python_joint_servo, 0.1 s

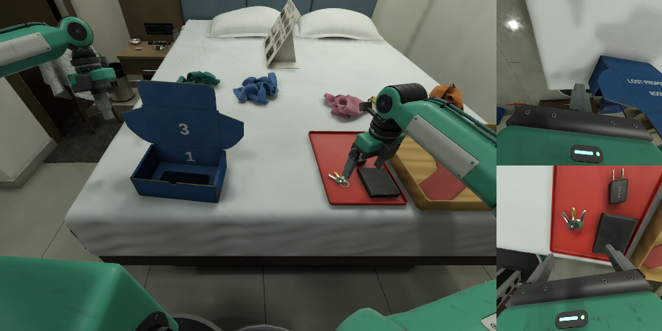R joints 81 74 -80 93 88 -91 -7, 558 -535 802, 0 1 -100, 42 -91 0, 101. L joints 93 34 -88 72 112 -102 40, 649 203 875, -34 -19 -92, 2 -98 19, 0. Torso joints 464. Base. Camera 99 -236 1262, 70 3 -72, 6 -100 2
right.servo_j([1.408, 1.299, -1.396, 1.618, 1.531, -1.583, -0.122])
right.gripper.move(0.101)
left.servo_j([1.619, 0.591, -1.531, 1.259, 1.960, -1.785, 0.706])
left.gripper.move(0.000)
torso.move(0.464)
base.move(0.000, 0.000, 0.000)

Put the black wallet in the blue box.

right.servo_j([1.378, 1.313, -1.385, 1.488, 1.514, -1.557, -0.075])
